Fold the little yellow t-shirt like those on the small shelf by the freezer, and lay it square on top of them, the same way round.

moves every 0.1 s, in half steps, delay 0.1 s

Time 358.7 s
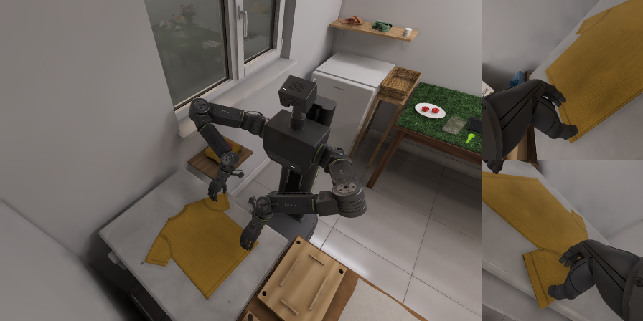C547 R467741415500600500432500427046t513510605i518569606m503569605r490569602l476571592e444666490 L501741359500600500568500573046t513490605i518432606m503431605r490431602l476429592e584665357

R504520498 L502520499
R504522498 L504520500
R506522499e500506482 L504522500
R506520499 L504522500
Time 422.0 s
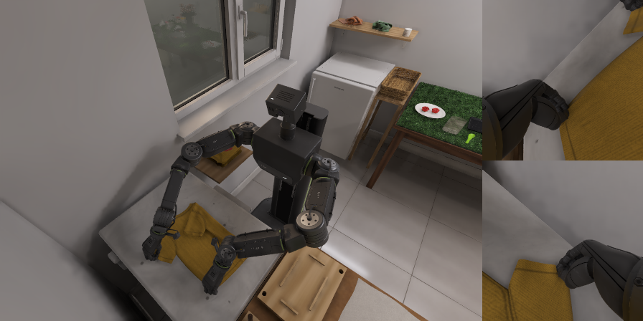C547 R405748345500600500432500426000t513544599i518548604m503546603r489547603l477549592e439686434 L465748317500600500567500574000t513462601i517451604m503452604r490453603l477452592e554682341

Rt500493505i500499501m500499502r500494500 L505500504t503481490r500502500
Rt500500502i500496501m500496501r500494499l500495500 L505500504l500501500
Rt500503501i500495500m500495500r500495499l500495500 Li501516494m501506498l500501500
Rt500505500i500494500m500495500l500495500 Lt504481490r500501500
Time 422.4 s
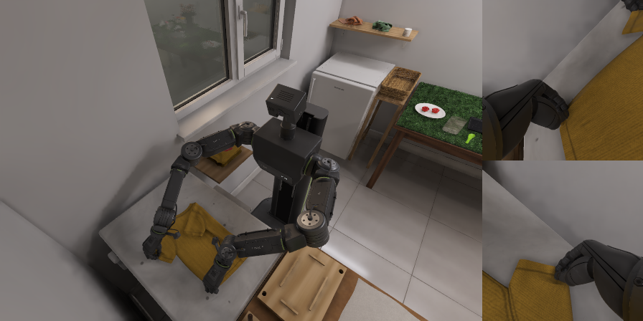C547 R405747345500600500432499426000t513536605i518546606m503545606r489540602l477544592e439686434 L466748318500600499567500574000t513462601i516451605m503453604r490455603l477454592e555682341

Ri500493498m500494499 Lt503480490l500501500
Lt502480489i498517493m500506497r500502500l500502500
Rt501512496i499494498m500497498
Rt503524490i498489496m501495497 Lt502479489
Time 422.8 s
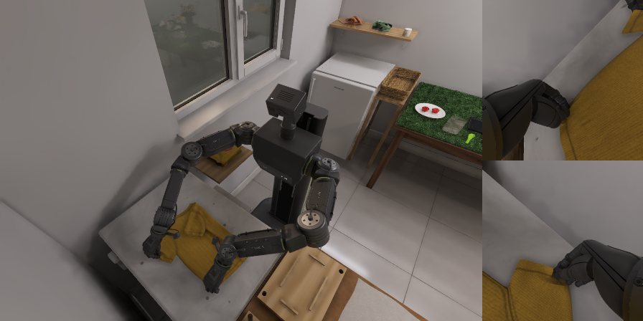C547 R405747345500600500432499426000t512536606i518543606m503541606r489538602l477539592e439686434 L466747318500600500567500574000t514461601i518451605m503455604r490457603l477455592e555682341

Rt505534482i498483492m501492495 Li499518493m501505498
Rt506533481i498481491
Rt506531483 Lt502479488i497519492m501506498r500501500l500501500
Lt502486492i494510496r500502500l500502500
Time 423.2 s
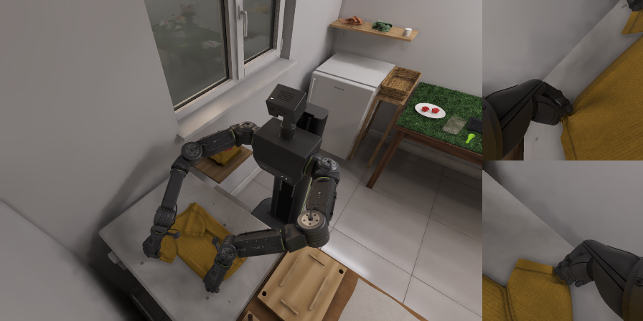C547 R405747345500600500432500426000t511543603i518543606m502540605r489538602l477539592e439686434 L466748318500600500567500574000t514450597i521462602m504458603r490458603l477456592e555682341

Rt506527484i498483492 Lt502492495i497507497m500504499
Li500508496
Rt506525485 Li501508496m501505498r500501500l500501500
hold
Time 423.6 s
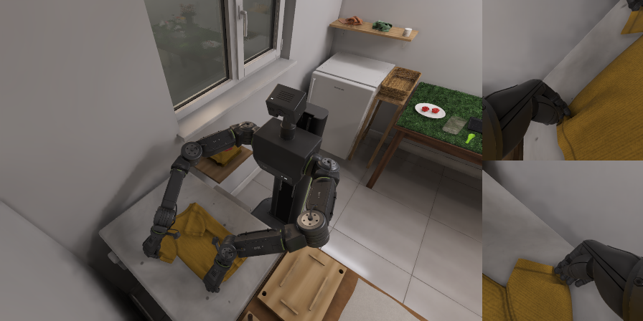C547 R405747345500600500432500426000t511547602i518543606m502540605r489538602l477539592e439686435 L466748318500600500567500574000t511448596i517463602m503458603r490459603l477458592e555682341

Ri498482491
hold
hold
Ri498484492
hold
hold
R502500504
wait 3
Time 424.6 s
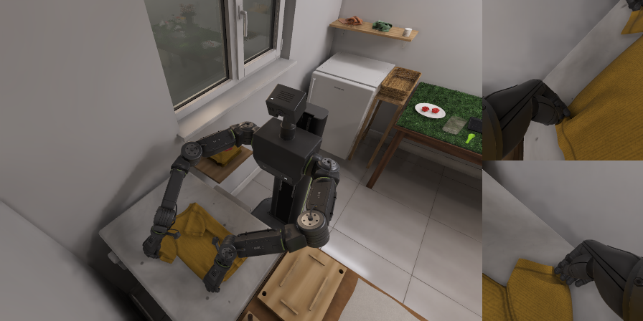C547 R405747345500600500432500426000t510548602i517542605m502539604r489538602l477539592e439686435 L466748318500600500567500574000t510448596i516463602m502458604r490460603l476459592e555682341

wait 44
Rt506521488i499485493m502494497r500501501l500501500 Lt505494497
R504500503498500501500t504507496i500495498m501501499r499508501l499505501 L500498500t504505502i501498500m501498499r499493500l499495501
Rt502485503i500509501m501514501r500515501l498518501 L500498500498500501500t502523508i501485503m500488502r499486501l499484501
Rt502472503i501518500m500523502r499522501l500522500 Lt500531508i501477503m501482502r499478501l500481500
R504498503499500503500t502474503i500518500m500516501r501513500l501517499 L500498500497500504500t500530509m500486502r501485500l501485499
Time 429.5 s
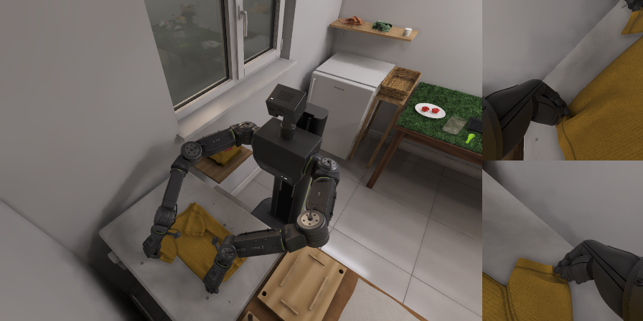C547 R405747345499600499432499426000t512547601i518544605m503544604r488548603l475550593e439686435 L466748318500600499567501574000t511450595i517461601m503456603r489451603l475449593e555682341

R504498503497500504500t502478504i500518500m501509501r501507499l502508499 Lr501492499
R504498503t500487501i499513499m501507500r501504499l501503499 L501496502t503520504i500489502m501493500l501496499
Rt500489500m501507500 L501496502498500501500t502510501r500499499
R504498503498500501500t500490500i499500500m500504500 L501498502498500501500t502507500
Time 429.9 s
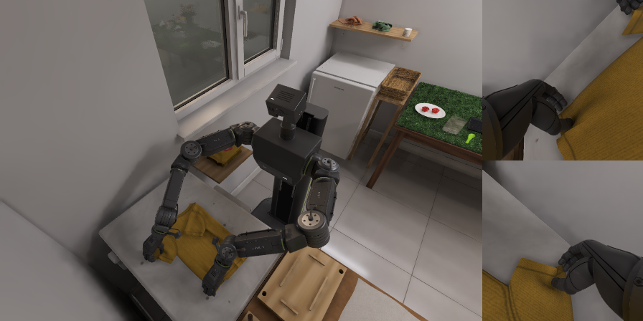C547 R405747345498600498432497426028t513522605i518565605m504560605r489560602l477562592e438685435 L466747318498600498567502574026t512479604i517440605m503441605r490439603l477438592e555682341

R504498503t500493500i500496501 L500498500496500502500t501505500
R504498503496500502500t500495500i500495501m500499500 Lt501502500
Rt500497500m500499500
Rt500499500
